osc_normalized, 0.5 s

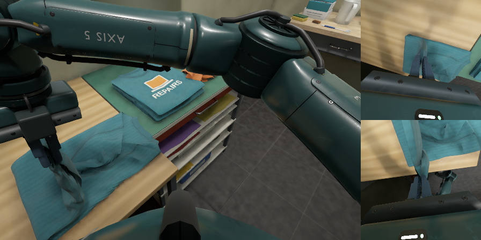R 272 219 1019, -15 15 -98, 67 -71 -21, 6. L 440 370 1022, -15 16 -98, 67 -71 -21, 8. Base. Head 0 46. Camera 109 0 1276, 70 0 -72, 0 -100 0

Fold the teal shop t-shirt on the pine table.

[-0.019, 0.038, -0.001, 0.000, 0.000, 0.026, 0.87, -0.036, 0.054, 0.000, -0.001, -0.002, 0.022, 0.88, 0.000, -0.017, -0.029, 0.000, 0.000]
